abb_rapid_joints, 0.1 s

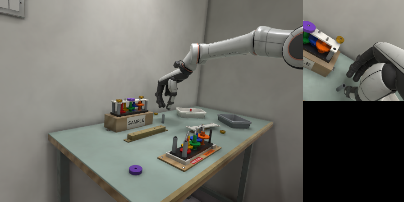R joints -17 38 57 -1 55 -36, 802 297 897, 4 3 -100, 84 54 5, 21, tips 21 45 177, 34 87 178, 9 88 178, -14 57 94, -30 55 85. Torso joints 302. Base. Camera -83 515 1065, 97 -16 -17, -15 -99 7
MoveAbsJ [-17.5,37.9,56.8,-0.8,55.1,-35.9], vmax, fine, tool0;
g_MoveTo 21.1;
Set_thumb [20.9,45.2,176.8];
Set_index [33.8,87.4,178.0];
Set_middle [9.3,87.9,178.0];
Set_ring [-13.7,57.3,94.0];
Set_little [-30.3,55.4,84.6];
Set_torso [301.6];
Set_base [0.0,0.0,0.0];

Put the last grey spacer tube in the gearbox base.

MoveAbsJ [-17.6,38.2,59.4,0.7,51.7,-35.8], vmax, fine, tool0;
g_MoveTo 21.5;
Set_thumb [21.0,45.0,176.8];
Set_index [33.8,87.7,178.0];
Set_ring [-13.8,57.4,94.2];
Set_little [-29.5,55.2,84.2];
Set_base [0.1,0.0,0.0];
